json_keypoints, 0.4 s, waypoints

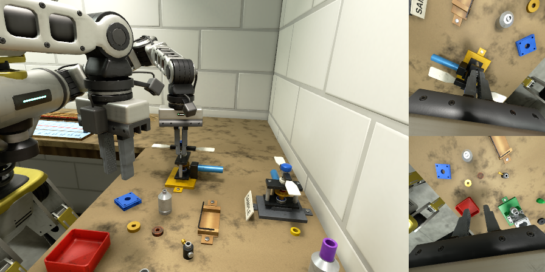R 391 -189 1022, 0 0 -100, 91 -41 0, 29. L 461 53 961, 0 0 -100, -99 -17 0, 5. Base. Camera 553 -536 1210, -5 94 -33, 100 6 3
{"right": {"points": [391.2, -189.1, 1142.5, 368.7, -178.5, 1022.5, 413.8, -198.8, 1022.5]}, "left": {"points": [461.2, 52.6, 1081.4, 448.5, 51.0, 961.5, 473.4, 55.3, 961.4]}, "base": [0.0, 0.0, 0.000]}

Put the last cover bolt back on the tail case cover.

{"right": {"points": [391.1, -189.0, 1142.3, 368.6, -178.3, 1022.3, 413.7, -198.6, 1022.2]}, "left": {"points": [460.6, 53.2, 1070.7, 450.2, 52.0, 950.8, 470.3, 55.4, 950.7]}}
